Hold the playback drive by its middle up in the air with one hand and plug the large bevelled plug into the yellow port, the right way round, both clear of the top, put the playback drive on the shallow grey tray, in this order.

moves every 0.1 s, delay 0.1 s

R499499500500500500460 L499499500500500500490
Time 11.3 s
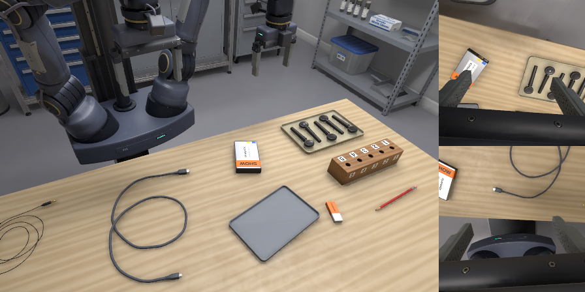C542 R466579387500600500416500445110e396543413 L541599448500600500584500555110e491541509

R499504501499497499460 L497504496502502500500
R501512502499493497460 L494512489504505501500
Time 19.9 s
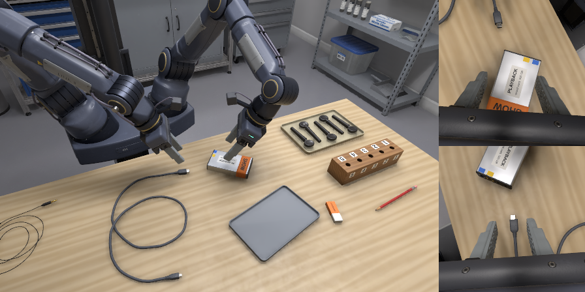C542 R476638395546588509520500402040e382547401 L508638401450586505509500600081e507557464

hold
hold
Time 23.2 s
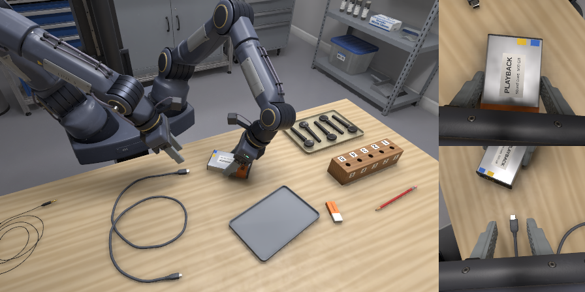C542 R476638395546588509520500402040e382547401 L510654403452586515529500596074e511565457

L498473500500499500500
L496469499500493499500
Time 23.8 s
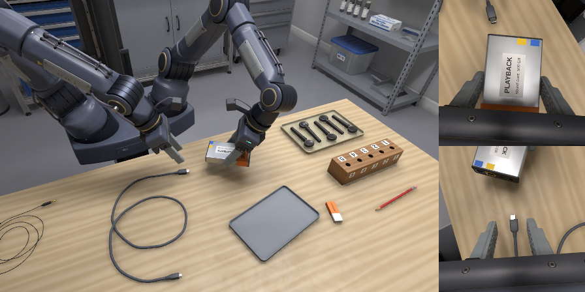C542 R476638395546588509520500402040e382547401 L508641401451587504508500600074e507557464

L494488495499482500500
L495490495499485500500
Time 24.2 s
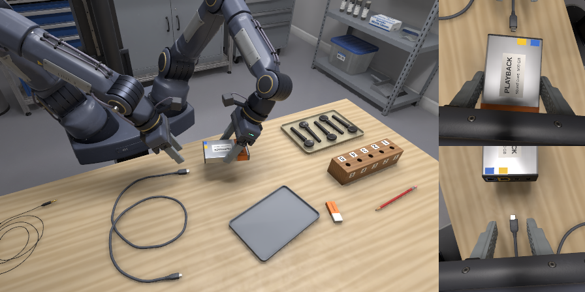C542 R476638395546588509520500402040e382547401 L506638399451587493486500599074e505554468

L499497500500498500500
hold
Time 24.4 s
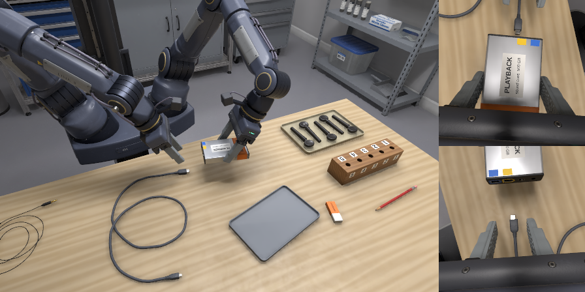C542 R476638395546588509520500402040e382548401 L505637399451587490481500598074e504553469

hold
R499511501
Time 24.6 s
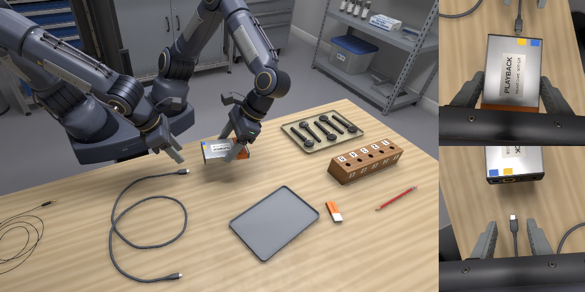C542 R476638395546588509520500402040e382548401 L505637398451587490481500598074e504553469

R500523500 L499499501
R500532500
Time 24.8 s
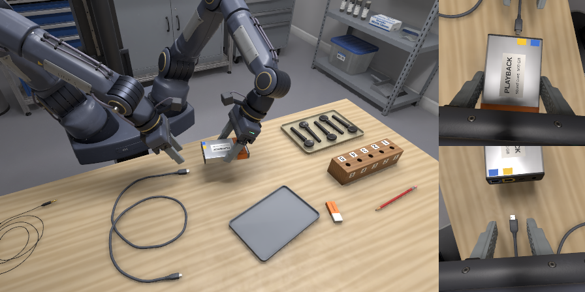C542 R476640395546588509519500402040e382548400 L505637399451587490481500598074e504553469

R500532500
R500525500
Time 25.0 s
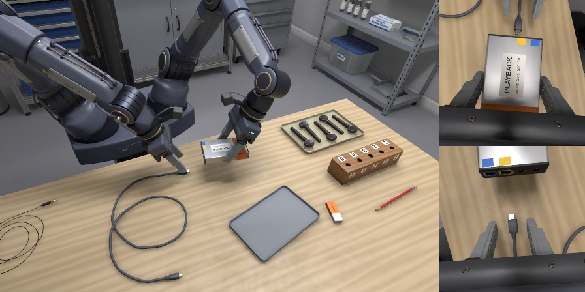C542 R476647395546588509520500402040e386550398 L505637398451587490481500598074e504553469

R500516501499499500500
R499508501
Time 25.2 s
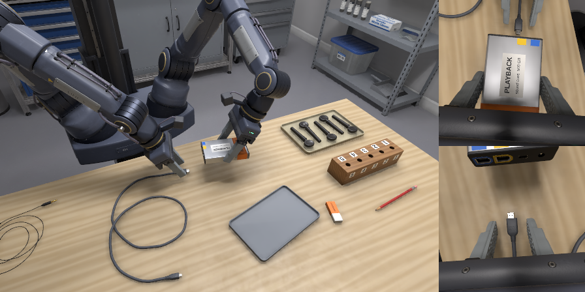C542 R476653394546588509520500402040e388552395 L505637398451587490481500598074e504553469

R499502501500500500500
hold
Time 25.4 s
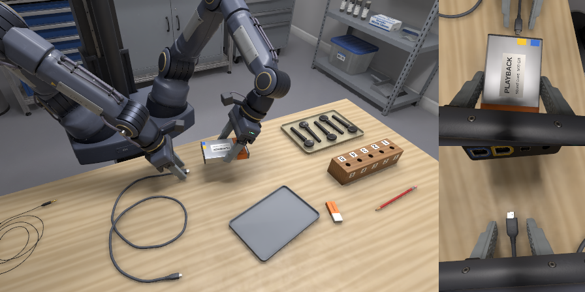C542 R476655395546588509520500402040e390552395 L505637399451587490481500598074e504553469

R499499501500500500460
hold
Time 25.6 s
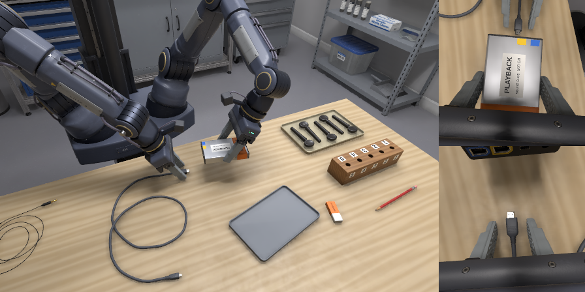C542 R476655395546588509520500402040e390553395 L505637399451587490481500598074e504553469

hold
hold
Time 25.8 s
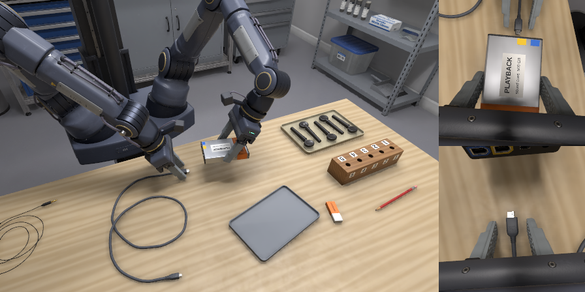C542 R476655395546588509520500402035e390552395 L505637399451587490481500598074e504553469

hold
hold
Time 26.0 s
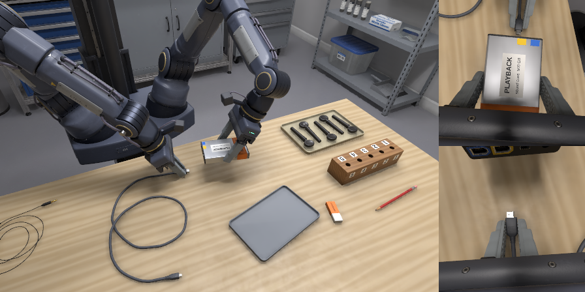C542 R476655395546588509520500402015e390552395 L505637399451587490481500598074e504553469

hold
hold
R500487500
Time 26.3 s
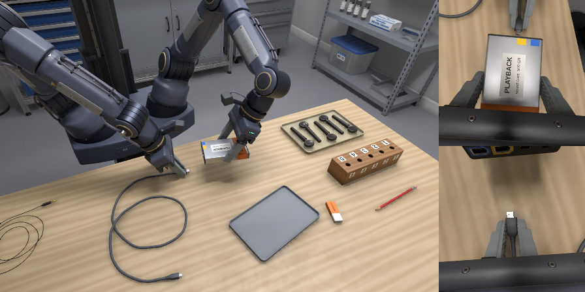C542 R476655395546588509520500402015e390552395 L505637399451587490481500598074e504553469

R501474500
R506463502
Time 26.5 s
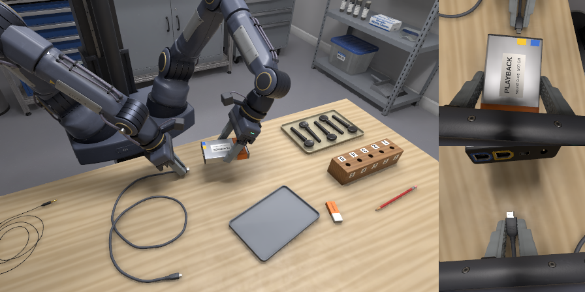C542 R476650394546588509520500402015e387551397 L505637398451587490481500598074e504553469

R512459504500501499500
R514467504
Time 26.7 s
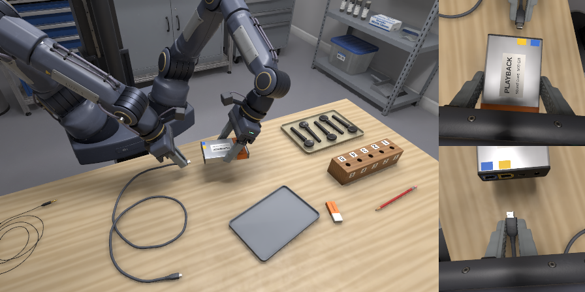C542 R478643395546588509520500402015e386550398 L505637399451587490481500598074e504553469

R513480504
R512491503
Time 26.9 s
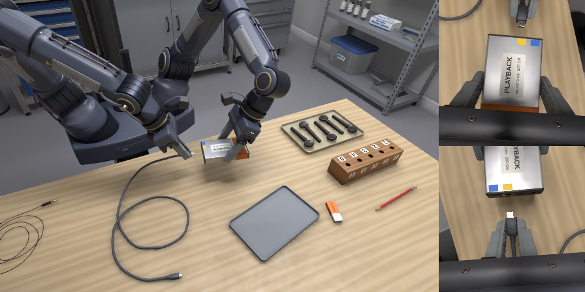C542 R482636396547588509519500402015e386548401 L505637399451587490481500598074e504553469

R509497502
R505499502
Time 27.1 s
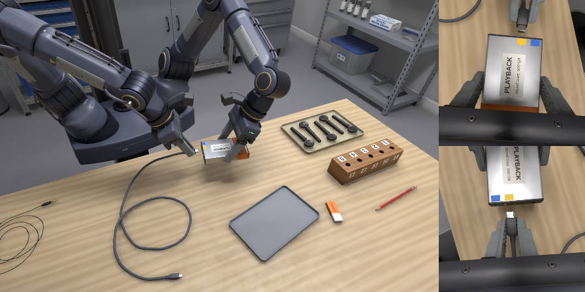C542 R484636396547588509519500402015e388548401 L505637399451587490481500598074e504553469

hold
hold
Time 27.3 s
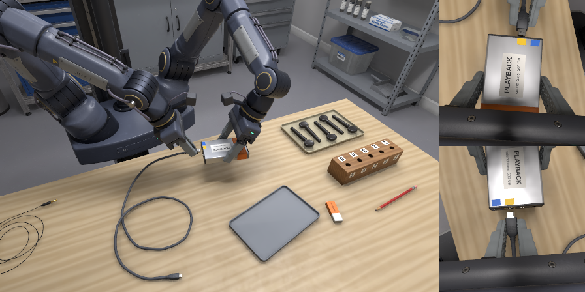C542 R485636396547588509519500402015e388548401 L505637399451587490481500598074e504553469

hold
R501500501
R503500501
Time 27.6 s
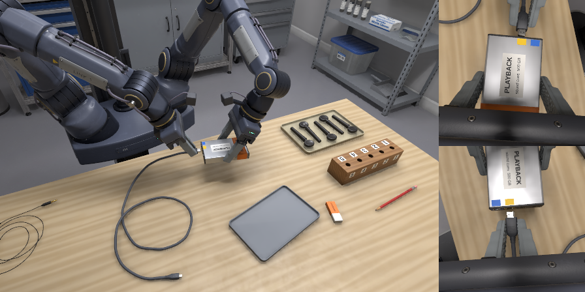C542 R485636396547588509519500402015e388548401 L505637399451587490481500598074e504553469

R503500501
R502500501
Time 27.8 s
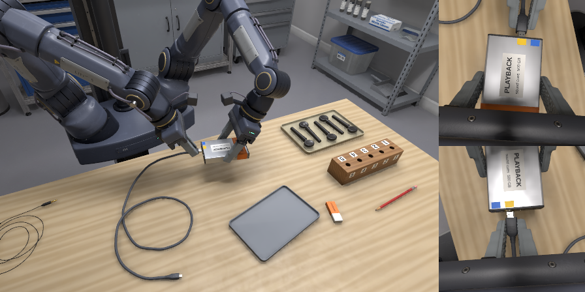C542 R486636396547588509519500402015e389549400 L505637399451587490481500598074e504553469

R502499501
R502499502
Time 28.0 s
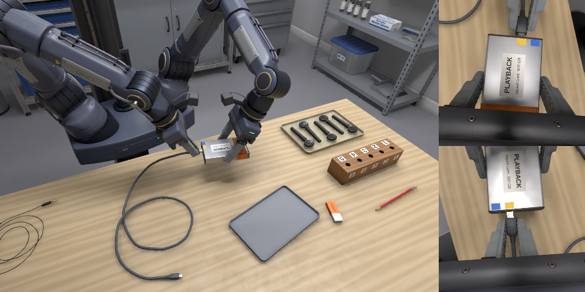C542 R486636397547588509519500402015e390549400 L506637399451587490481500598074e504553469

R503499502500500499500
R504499502
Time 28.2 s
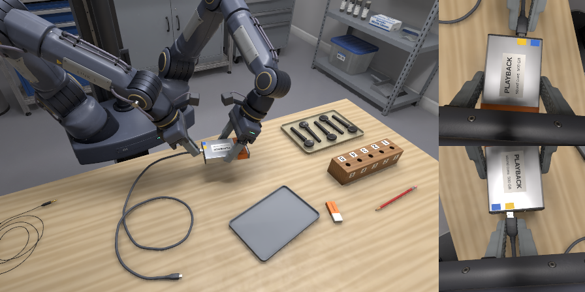C542 R487636397546588509519500402015e390549400 L506637399451587490481500598074e504553469

R503499501
hold
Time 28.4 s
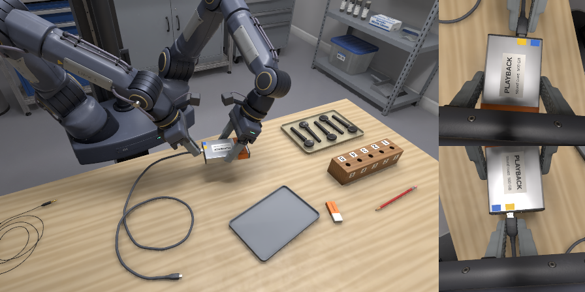C542 R487636397547588509519500402015e390549400 L506637399452587490481500598074e504553469

hold
R503499501501501498500 L496499500
R504499502 L495499500
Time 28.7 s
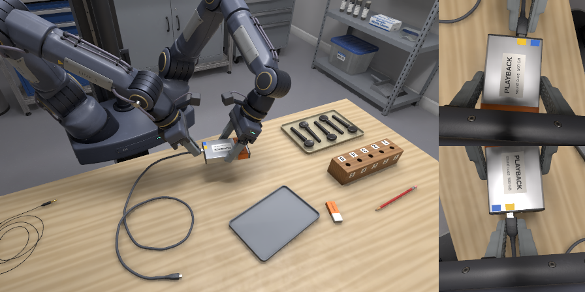C542 R487636397547588509519500402015e390549400 L506637399452587490481500598074e504553469

R505499502500500498500 L493499500500500502500
R506498502 L492499499
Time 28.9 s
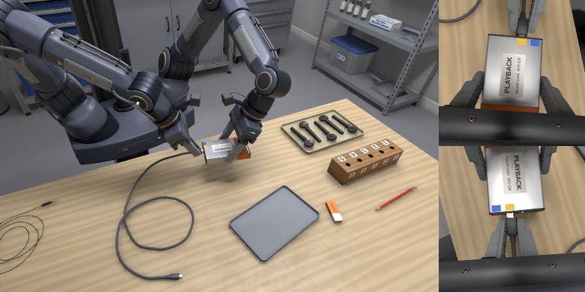C542 R487636397547588509519501402015e391549400 L506637399452587490480500598074e504553469

R507498502 L491499499499500503500
R508498502 L490499499
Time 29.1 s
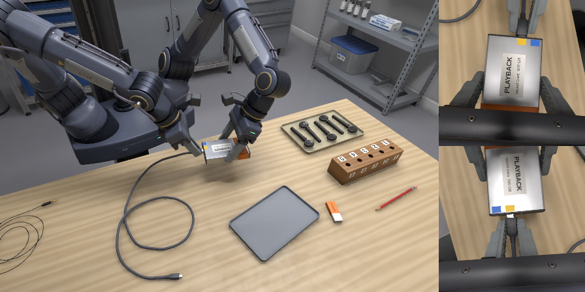C542 R488636397547588509519500402015e391549400 L506637399452587490480500598074e504553469

L489498499
L490498499
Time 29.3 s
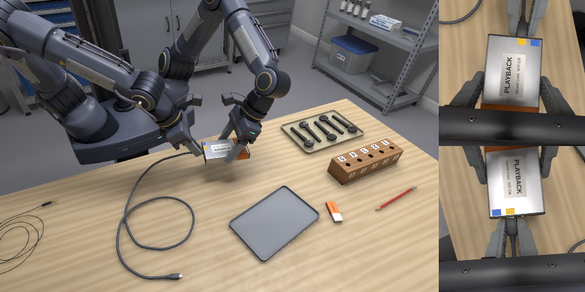C542 R488636397547588509519500402015e392549400 L506637399451587490480500598074e504553469

R504498502500500498500 L491498499
R502498501500500499500 L494498500500500502500
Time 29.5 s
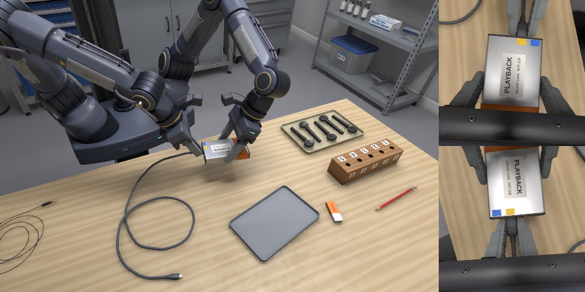C542 R488636397547588509519500402015e391549400 L506637399452587490480500598074e504553469

R501498501 L496498500
R499498500 L498498500500501501500
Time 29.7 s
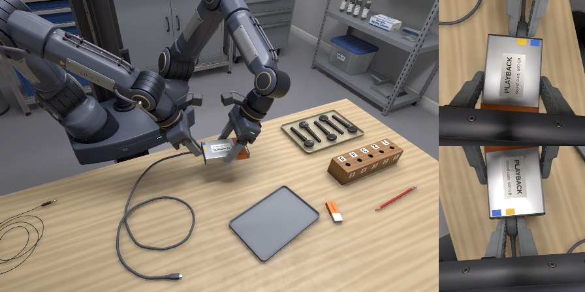C542 R488636397546588509519500402015e391549400 L506637399451587490480500598074e504553469

R498499500500500500500 L499498500500501500500
R497499500 L500499501
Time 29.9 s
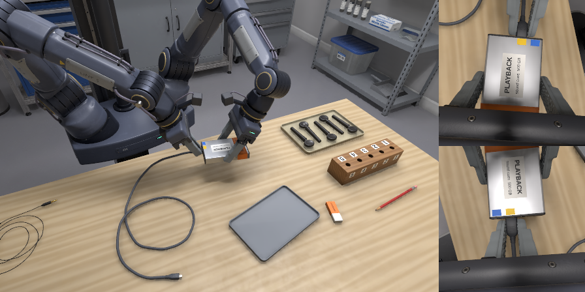C542 R488636397547588509519500402015e391549400 L505637398451587490481500598074e504553469

L501499501
hold
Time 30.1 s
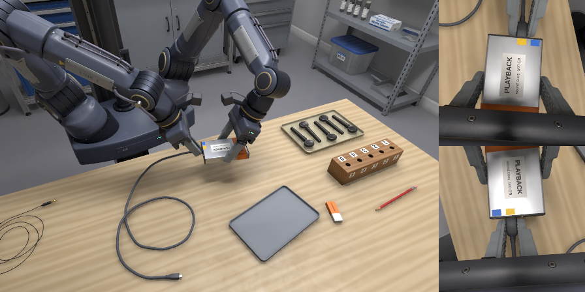C542 R488636397547588510519500402015e391549400 L505637398451586490481500598074e504553469

hold
R498500500500500501525
hold
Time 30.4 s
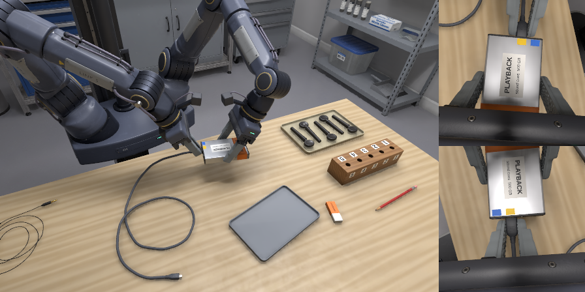C542 R488636397547588510520500402015e391549400 L505637398451586490481500598074e504553469

hold
hold
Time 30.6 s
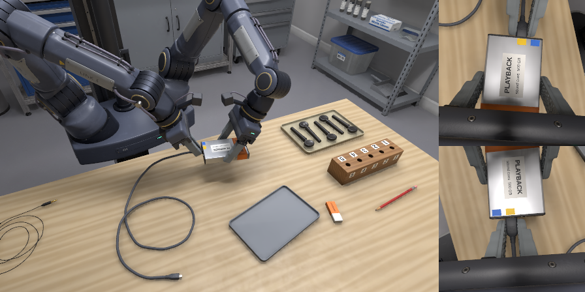C542 R488636397546588510520501402017e391549400 L505637398451587490481500598074e504553469

hold
hold
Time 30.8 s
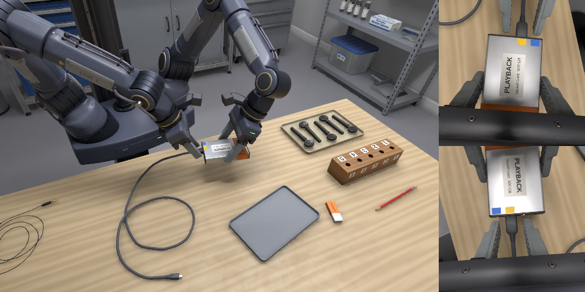C542 R488636397546588510520501402039e391549400 L506637398451587490481500598074e504553469

R499499501 L499498501
hold
R497494500
